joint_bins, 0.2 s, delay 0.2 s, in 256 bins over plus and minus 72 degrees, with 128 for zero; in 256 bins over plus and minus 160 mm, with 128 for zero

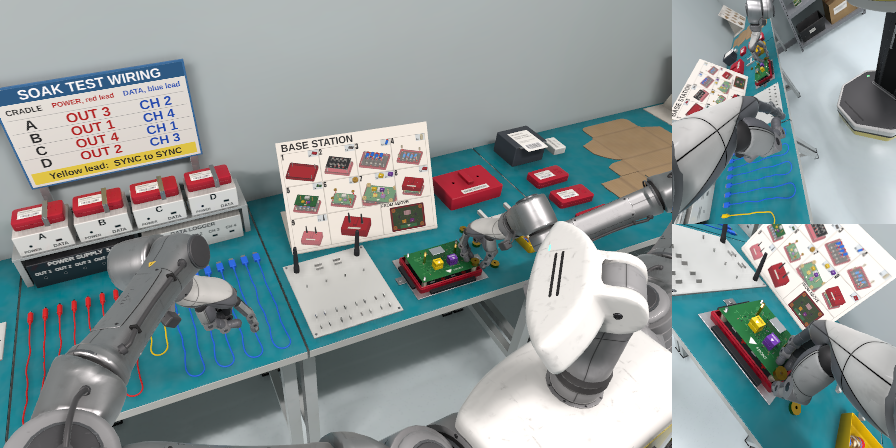R joints 75 96 -104 136 32 -41 78, 523 -358 52, -1 -2 -100, 99 15 -1, 26, tips 15 29 134, 25 71 135, 7 72 136, -11 44 69. L joints 114 91 -104 117 134 -63 -49, 512 321 231, 0 14 -99, -6 99 14, 0, tips 27 -85 102, 31 -119 131, 6 -44 70, -11 -41 63. Torso joints 626. Base. Camera -113 455 998, 65 -40 -65, -54 -84 -1

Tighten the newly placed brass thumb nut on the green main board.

144 126 116 124 166 136 80 64 128 128 128 128 128 128 128 128 128 128 128 128 128 128 128 128 128 128 128 0 128 128 128 128 128 128 128 128 128 128 128 128 128 128 128 128
